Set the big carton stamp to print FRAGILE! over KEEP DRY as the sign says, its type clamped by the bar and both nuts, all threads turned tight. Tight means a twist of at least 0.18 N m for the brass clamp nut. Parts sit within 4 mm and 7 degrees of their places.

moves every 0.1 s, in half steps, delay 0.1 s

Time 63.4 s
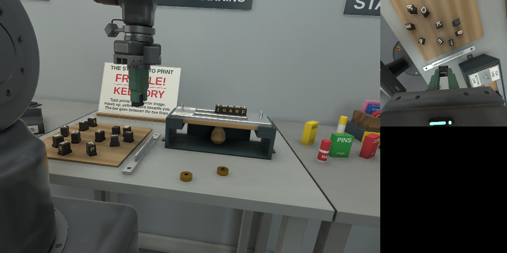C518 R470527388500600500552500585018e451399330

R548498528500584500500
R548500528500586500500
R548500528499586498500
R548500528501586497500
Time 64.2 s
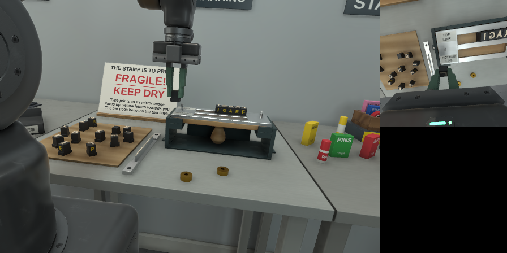C518 R490527401500600500597500475018e460404341

R547500526499586498500
R547498526502586499500
R545498526502586499500
R545498526500584500500
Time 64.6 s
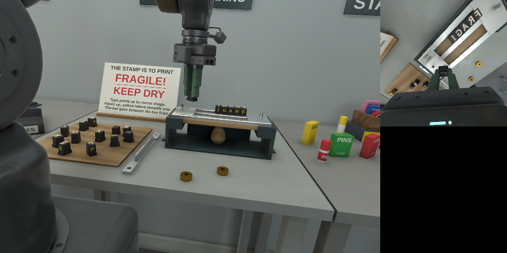C518 R501527407500600500562500422018e465408346

R545500526500582500500
R542502523502574499500
R534506518501562497500
R521510512499542498500
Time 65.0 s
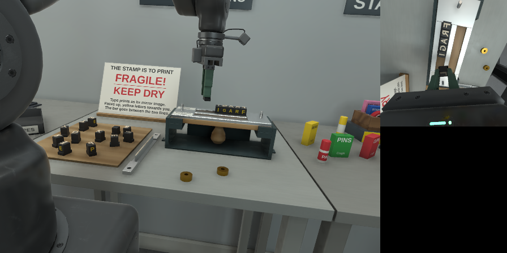C518 R511527413499600500507500400018e471412351

R508510506500522500500
R502506499
hold
hold
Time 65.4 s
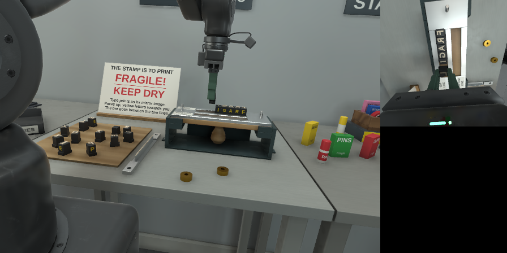C518 R514529415500600500486500401018e473414353

hold
hold
hold
R497498499
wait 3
R497504499
R497510497
R499516496
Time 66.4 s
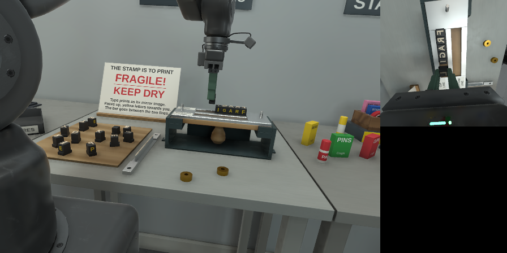C518 R514529415500600500486500401018e473415353

R499520498
R499520498
R499520498
R499516498
